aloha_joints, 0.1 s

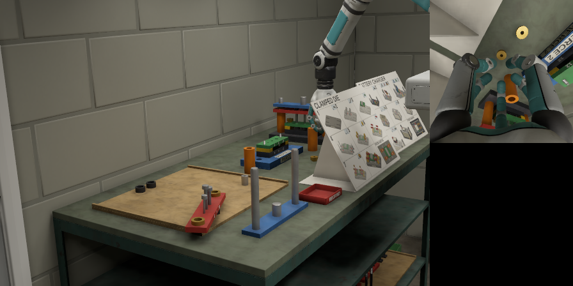R joints 25 52 91 0 37 -7, 588 -241 108, 0 0 -100, 95 -31 0, 37, tips 0 -27 146, 25 -8 147, 16 22 147, -15 21 147, -25 -8 147. Torso joints 863. Base. Camera -247 1588 544, 58 -78 -23, -81 -58 -4
[0.430, 0.905, 1.582, 0.005, 0.654, -0.116, 0.23, 0.000, -0.027, 0.146, 0.025, -0.008, 0.147, 0.016, 0.022, 0.147, -0.015, 0.021, 0.147, -0.025, -0.008, 0.147, 0.863, 0.000, 0.000, 0.000]

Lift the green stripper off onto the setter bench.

[0.429, 0.905, 1.581, 0.005, 0.654, -0.114, 0.51, 0.000, -0.056, 0.152, 0.062, -0.020, 0.151, 0.033, 0.046, 0.152, -0.033, 0.045, 0.152, -0.062, -0.020, 0.151, 0.863, 0.000, 0.000, 0.000]
